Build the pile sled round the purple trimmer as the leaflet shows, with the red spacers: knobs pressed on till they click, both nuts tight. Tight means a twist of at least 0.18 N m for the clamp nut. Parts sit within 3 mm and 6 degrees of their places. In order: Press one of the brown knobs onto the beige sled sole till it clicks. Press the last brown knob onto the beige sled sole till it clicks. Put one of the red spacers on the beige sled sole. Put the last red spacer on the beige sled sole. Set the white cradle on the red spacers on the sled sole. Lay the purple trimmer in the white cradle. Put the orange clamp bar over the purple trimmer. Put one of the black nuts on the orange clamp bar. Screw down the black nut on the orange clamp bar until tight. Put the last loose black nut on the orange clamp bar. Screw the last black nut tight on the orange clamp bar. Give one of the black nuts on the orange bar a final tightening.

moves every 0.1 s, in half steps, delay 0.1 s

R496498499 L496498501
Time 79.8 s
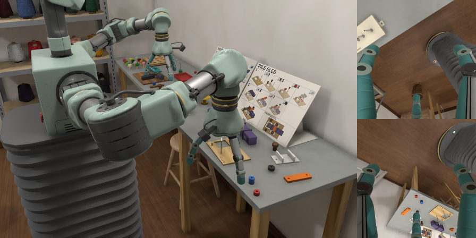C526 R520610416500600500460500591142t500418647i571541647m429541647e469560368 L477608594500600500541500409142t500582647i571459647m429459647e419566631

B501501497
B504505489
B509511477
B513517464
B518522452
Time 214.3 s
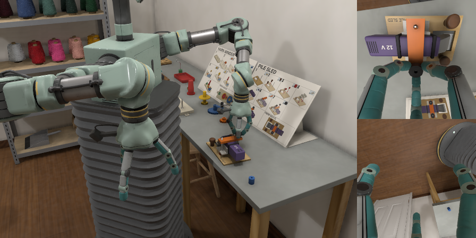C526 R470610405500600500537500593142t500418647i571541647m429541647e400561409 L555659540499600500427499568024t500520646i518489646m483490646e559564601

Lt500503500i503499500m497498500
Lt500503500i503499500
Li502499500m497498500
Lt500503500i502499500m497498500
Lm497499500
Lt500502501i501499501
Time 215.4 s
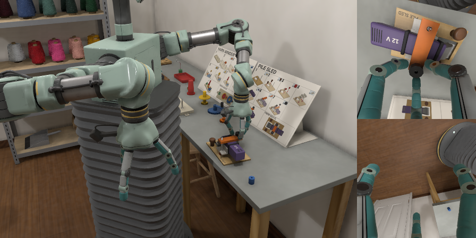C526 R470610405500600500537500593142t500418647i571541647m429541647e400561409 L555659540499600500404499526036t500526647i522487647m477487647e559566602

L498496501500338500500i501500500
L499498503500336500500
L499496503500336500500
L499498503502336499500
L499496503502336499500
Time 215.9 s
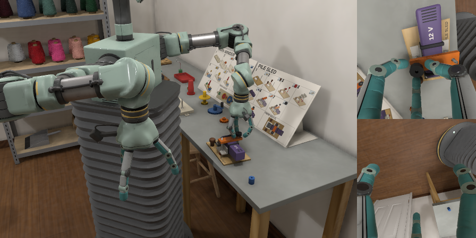C526 R470610405500600500537500593142t500418647i571541647m429541647e400561409 L555659540499600500433499426037t500526647i523487647m477487647e560572605

L498498501502338499500e501530504
L499496503500336500500
L499496503500336500500
L499496503500336500500
L497496503500336500500
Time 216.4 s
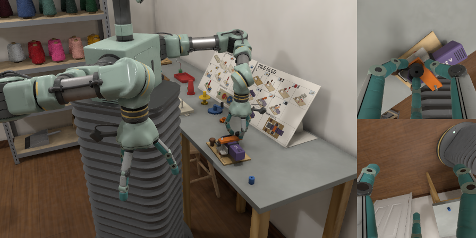C526 R470610405500600500537500593142t500418647i571541647m429541647e400561409 L555659540499600500536500407037t500526647i523487647m477487647e560578607

L499498503502338499500
L499496503502338499500
L499498503500336500500
L498496501500336500500
L498498501500336500500
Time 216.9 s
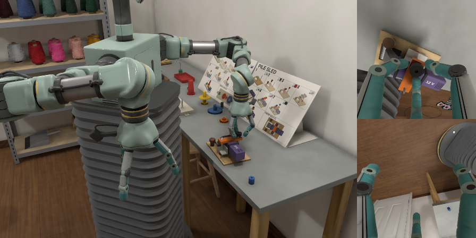C526 R470610405500600500537500593142t500418647i571541647m429541647e400561409 L555658540500600500599500490037t500526647i523487647m477487647e559587609

L499496503500336500500
L499498503500336500500
L499496503500336500500
L499498503500338500500
L499496503500364500500t500494500i495503500m505503500
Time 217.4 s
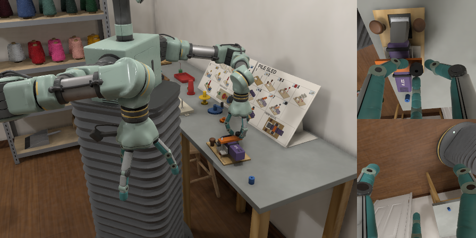C526 R470610405500600500537500593142t500418647i571541647m429541647e400561409 L555658539500600500554500584037t500526647i523487647m477487647e558596610

L499498503500410500500
Lt500494500i495503500
Lt500495500i495502500m505503500
Lt500494498i493504497m507504497
Lt500490495i487507493m513508493
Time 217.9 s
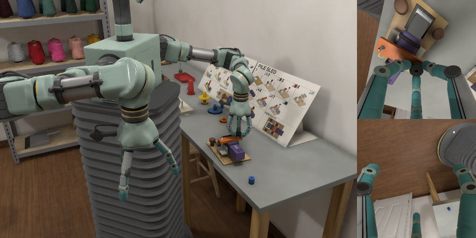C526 R470610405500600500537500593142t500418647i571541647m429541647e400561409 L555658539500600500518500598024t500519647i517490647m483490647e557599610

Lt500489494i486508492m514508492
Lt500491496i489506494m511507494
L499496503500526500500t500491496i488507494m512507494
L499496503500574500500t500490495i487508493m513508493
L499496503500620500500t500489495e509456495
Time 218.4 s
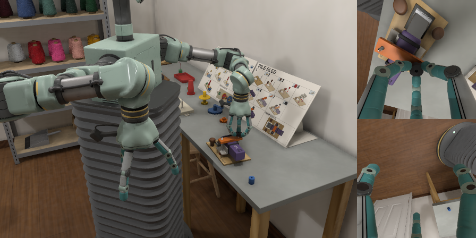C526 R470610405500600500537500593142t500418647i571541647m429541647e400561409 L555658539500600500528500596022t500519646i516490646m483490646e557598610

L499496503500650500500m514508493
L499496503500662500500
L499496503500664500500t500487494i485510491m516509491
L499496503500666500500t500486493i483511489m518510489
L499496503498666501500t500484492i481512488m520511488
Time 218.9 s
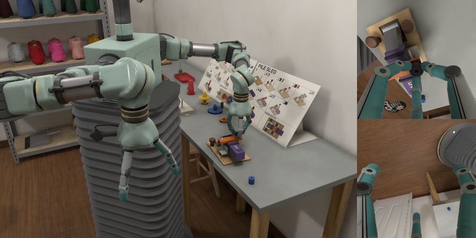C526 R470610405500600500537500593142t500418647i571541647m429541647e400561409 L555658539500600500597500523021t500518646i516491646m483491646e559588609

L499496503498666501500
L499496503498666501500m520511488
L499496503500666500500i481513488
L499496503499666498500
L499496503500666500500
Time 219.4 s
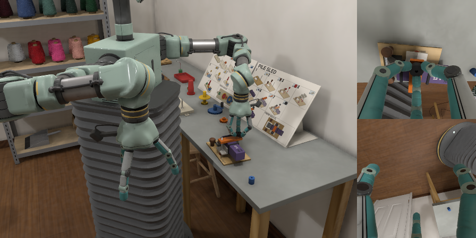C526 R470610405500600500537500593142t500418647i571541647m429541647e400561409 L555658539500600500563501423021t500518646i516491646m484491646e560580607

L499496503500666500500
L499496503500666500500
L499496503500666500500
L499496503500666500500
L499496503500666500500
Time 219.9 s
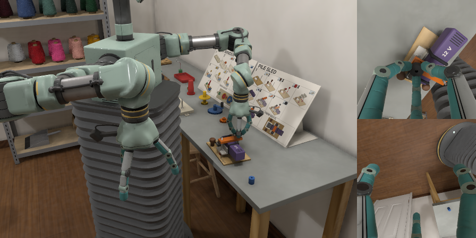C526 R470610405500600500537500593142t500418647i571541647m429541647e400561409 L555658539500600501458501409021t500518646i516491646m484491646e560573604

L499496503500666500500
L499496503500666500500
L499496503500666500500
L496496501500666500500
L496496501500666500500i482513488
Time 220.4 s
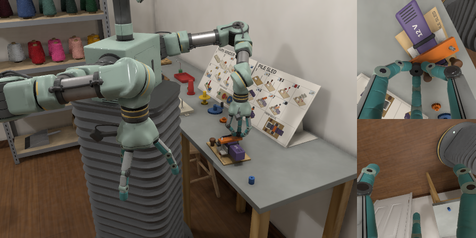C526 R470610405500600500537500593142t500418647i571541647m429541647e400561409 L555658539501600500400501498021t500518646i516491646m484491646e559566602

L497496503500666500500
L499496503500638500500
L499496503500592500500
L499496503
Lt500489495i488510493m514507493
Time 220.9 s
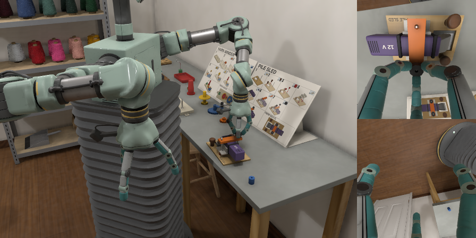C526 R470610405500600500537500593142t500418647i571541647m429541647e400561409 L555659539500600500431500573021t500518646i516491646m484491646e559562599

hold
hold
L499496503500498500500t500491496i491508495m511506495
L499496503500496500500t500497499i497503499m504502499
L499496503500492500500t500501500i500499500m499500500
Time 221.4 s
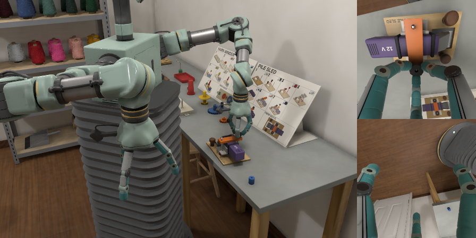C526 R470610405500600500537500593142t500418647i571541647m429541647e400561409 L555658539500600500432500573022t500519646i517491646m484490646e559562599

L499498503500482500500t500502500i501499500m498499500
L499498503500442500500t500503499i502498499m497499499e501506497
L499498503500398500500t500504499i503498499m497498499
L499498503500362500500t500505500i504497500m496498500
L499498503500344500500
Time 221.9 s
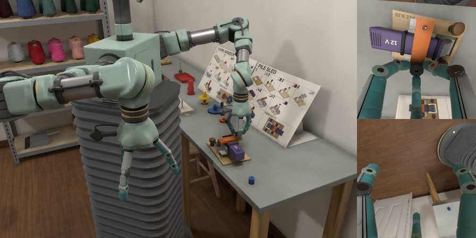C526 R470610405500600500537500593142t500418647i571541647m429541647e400560409 L555658539500600500407500538031t500524646i520489646m480488646e559563600

L499498503500338500500
L497498505500336500500
L499498504499338498500i501499500
L497498503499338498500m499500500
L499498503499338498500
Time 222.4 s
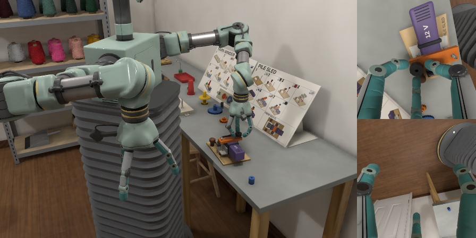C526 R470610405500600500537500593142t500418647i571541647m429541647e400561409 L555658539500600501424500436036t500526646i522487646m478487646e560570603

L499498503500336500500
L499498503498336501500
L499498503500336500500
L499498503500336500500
L499498503500336500500
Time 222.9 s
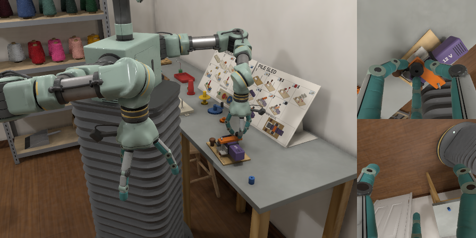C526 R470610405500600500537500593142t500418647i571541647m429541647e400561409 L555658539499600500523501403036t500526646i523487646m477487646e560577606

L499498503499336498500
L499498503500338500500e498536507
L497498503500338500500
L499498503500338500500
L499498503500336500500
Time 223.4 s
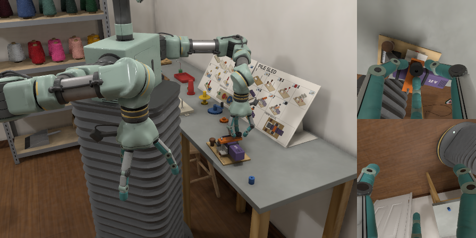C526 R470610405500600500537500593142t500418647i571541647m429541647e400561409 L555658539500600500597500476036t500526646i523487646m477487646e559585608

L499498503500336500500t500497500i497502500m503501500
L499498503500336500500t500496500m504502500
L499498503500336500500i497502500
L499498503500338500500t500496500i496502500m504502500
L499498503500344500500t500496500i496502500m504502500
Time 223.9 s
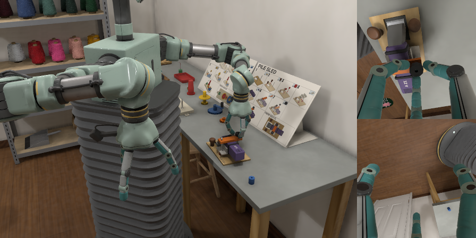C526 R470610405500600500537500593142t500418647i571541647m429541647e400561409 L555658539500600500565500576028t500522646i519489646m481489646e558594610

L499498503500384500500t500496500i496502500
L499498503500436500500t500498499i497502499m503502499
L499498503500518500500t500493496i489506494m511507494
L499498503500586500500t500487493i481510489m518512489
L499498503500636500500t500485493i479511488m520513488
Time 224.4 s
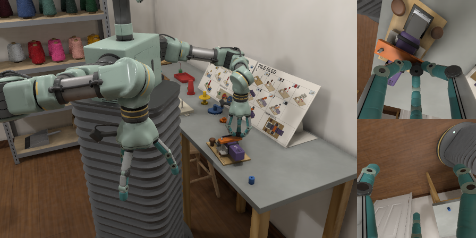C526 R470610405500600500537500593142t500418647i571541647m429541647e400561409 L555658539500600500536500593022t500519645i516490646m484490646e557597610

L501498502499658498500
L501496502499664498500i482510489
L501496502500666500500m520511488
L499496503500666500500
L499496503500666500500
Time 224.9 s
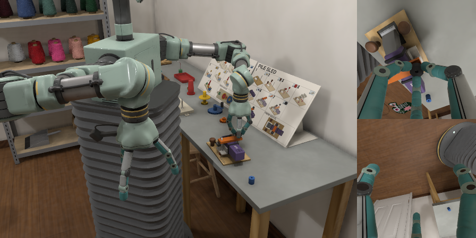C526 R470610405500600500537500593142t500418647i571541647m429541647e400561409 L555659539500600500599500512021t500518645i516491645m484491646e559588609

L499498503500666500500
L499498503500666500500
L499498503500666500500
L499496503500664500500e501452483
L497496503500664500500
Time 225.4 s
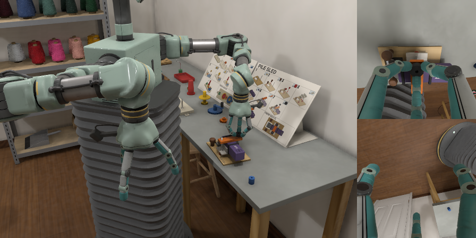C526 R470610405500600500537500593142t500418647i571541647m429541647e400561409 L555659539500600500554500416021t500518645i516491645m484491646e560580607

L497498503500666500500
L497498503500666500500
L497498503500666500500
L497496503500666500500
L497498503500666500500
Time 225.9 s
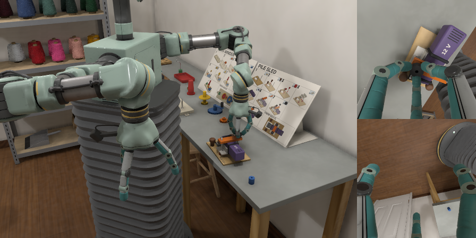C526 R470610405500600500537500593142t500418647i571541647m429541647e400561409 L555659539500600500449500414021t500518645i516491645m484491646e560571604

L499498504500666500500
L499498504500666500500
L499498504500666500500
L499498504500666500500
L499498504500666500500
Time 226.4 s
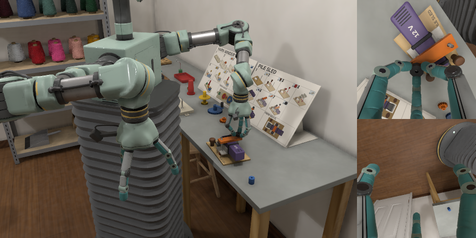C526 R470610405500600500537500593142t500418647i571541647m429541647e400560409 L555659539500600500400500509021t500518645i516491645m484491645e559565601

L499498504500658500500
L499498504500616500500
L499498503500568500500
hold
hold
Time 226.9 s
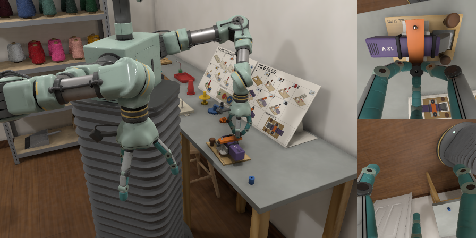C526 R470610405500600500537500593142t500418647i571541647m429541647e400560409 L555659539500600500432500573021t500518645i516491645m484491646e559562599

hold
hold
L501496502499498498500t500493497i490505495m511505495
L501496502499496498500t500499500i499500500m501500500
L501498502499492498500t500501500i501499500m499499500
L499498503500482500500t500502500i502499500m498499500
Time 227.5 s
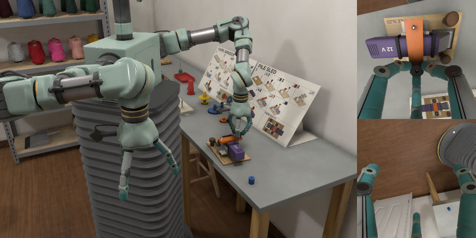C526 R470610405500600500537500593142t500418647i571541647m429541647e400560409 L555659539500600500431500572024t500520646i517490646m483490646e559561599

L499498503500442500500t500503499i503498499m497498499
L499498503500398500500t500503500
L499498503498362501500i502499500m498499500
L499498503500344500500t500502501i502499501m498499501
L499498503500340500500t500503500i502499501m498499501
